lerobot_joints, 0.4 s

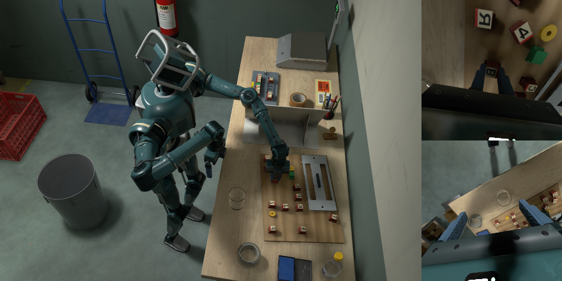R joints 132 53 -104 116 -59 97 -118, 360 -210 346, 0 0 -100, 0 100 0, 110. L joints 89 -1 -118 46 110 -70 -27, 579 25 54, 0 0 -100, 94 34 0, 25. Torso joints 498. Base. Camera 735 -1030 1560, -28 58 -76, 91 40 -3
{"right_j1.pos": 132.1, "right_j2.pos": 52.5, "right_j3.pos": -104.2, "right_j4.pos": 115.6, "right_j5.pos": -58.9, "right_j6.pos": 97.2, "right_j7.pos": -118.2, "right_grip.pos": 100, "left_j1.pos": 89.2, "left_j2.pos": -0.9, "left_j3.pos": -118.1, "left_j4.pos": 45.7, "left_j5.pos": 110.0, "left_j6.pos": -69.6, "left_j7.pos": -27.2, "left_grip.pos": 23, "t1.pos": 498.3, "forward.pos": 0.0, "left.pos": 0.0, "turn_left.pos": 0.0}

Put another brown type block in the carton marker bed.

{"right_j1.pos": 132.0, "right_j2.pos": 52.5, "right_j3.pos": -104.2, "right_j4.pos": 115.6, "right_j5.pos": -59.0, "right_j6.pos": 97.1, "right_j7.pos": -118.1, "right_grip.pos": 100, "left_j1.pos": 100.3, "left_j2.pos": 6.7, "left_j3.pos": -117.3, "left_j4.pos": 59.1, "left_j5.pos": 113.2, "left_j6.pos": -73.9, "left_j7.pos": -15.2, "left_grip.pos": 0, "t1.pos": 498.8, "forward.pos": 0.0, "left.pos": -0.2, "turn_left.pos": 0.0}
